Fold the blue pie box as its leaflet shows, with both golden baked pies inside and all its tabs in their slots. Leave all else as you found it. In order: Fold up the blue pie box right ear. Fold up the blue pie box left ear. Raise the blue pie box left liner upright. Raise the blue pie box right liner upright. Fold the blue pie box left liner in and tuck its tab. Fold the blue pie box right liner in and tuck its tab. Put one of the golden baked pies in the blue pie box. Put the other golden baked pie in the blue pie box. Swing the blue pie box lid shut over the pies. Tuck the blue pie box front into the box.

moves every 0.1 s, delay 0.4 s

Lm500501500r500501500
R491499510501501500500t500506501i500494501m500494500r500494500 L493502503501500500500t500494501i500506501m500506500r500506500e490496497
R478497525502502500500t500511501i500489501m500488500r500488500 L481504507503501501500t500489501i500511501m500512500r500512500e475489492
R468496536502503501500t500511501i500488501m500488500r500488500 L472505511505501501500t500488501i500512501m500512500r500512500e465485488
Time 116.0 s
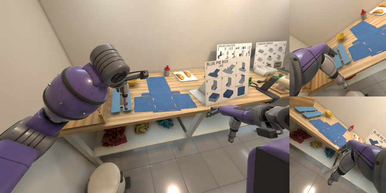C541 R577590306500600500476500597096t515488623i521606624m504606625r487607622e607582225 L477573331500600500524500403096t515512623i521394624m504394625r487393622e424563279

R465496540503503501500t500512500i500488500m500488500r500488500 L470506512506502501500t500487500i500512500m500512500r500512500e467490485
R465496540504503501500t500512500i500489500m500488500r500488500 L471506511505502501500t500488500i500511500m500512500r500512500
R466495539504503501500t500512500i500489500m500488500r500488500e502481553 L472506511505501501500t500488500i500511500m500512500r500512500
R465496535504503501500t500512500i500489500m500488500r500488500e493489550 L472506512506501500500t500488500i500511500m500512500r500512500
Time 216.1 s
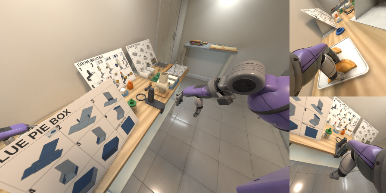C541 R546582323500600499437501578072t515503624i520590626m504591625r487592622e617558262 L359621305502600505456505410040t515485624i521437626m504423625r487437622e389575224

L500499500i499511498
L501490499
L503478498
L507470493500498500500t502486498i500514496m500503500
L512470486500494500500t501490498i500513496m500504499
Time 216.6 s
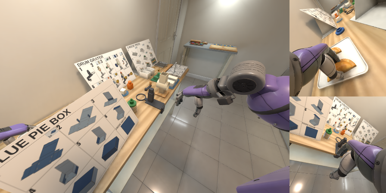C541 R546582323500600499437501578072t515503624i520590626m504591625r487592622e617558262 L359621304502600505456505410035t514482624i521437626m504427625r487437621e389575224

L516479477500488500500t500493499i500506499
L521490471500483499500t500495499i500502500m500503500
L519497474500485499500t499503502i500497503m500502501r500504501
L510498486500492499500t499503502i500498502m500503501
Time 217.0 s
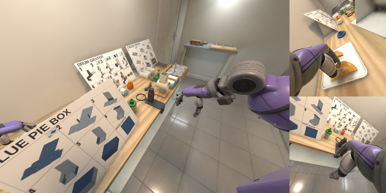C541 R546582323500600499437501578072t515503624i520590626m504591625r487592622e617558262 L362610301502600505459505409014t516469622i521450623m504430625r487438621e387573217

Lt499501502m500504501r500504500
Lt499497501i500501500m500504500r500506500
L500500500500500500500t500496500m500505500r500506500
Lt500495500m500505500r500505500
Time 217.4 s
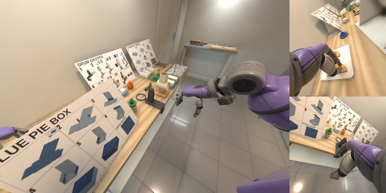C541 R546581323500600499437501578072t515503624i520590626m504591625r487592622e617558262 L369607292501600505478505403012t516468623i521449625m504433625r487440622e389575201

Lt500495500m500505500r500504500
Lm500505500
L499501501t500502500i500494500m500501500r500493500
L497501504501503500500t500509500i500487501m500494500r501489500
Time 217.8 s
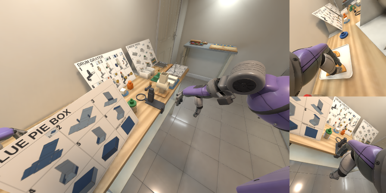C541 R546582323500600499437501578072t515503624i520590626m504591625r487592622e617558262 L369607292501600505478505403005t515465624i521450625m504439625r487447622e389575201

L494500508502506499500t500514500i500481500m500487500r500485500
L492500510502507499500t500517500i500480500m500487500r500485500
L491500510503507499500t500518500i500481500m500486500r500484500
L491501510503507499500m500487500
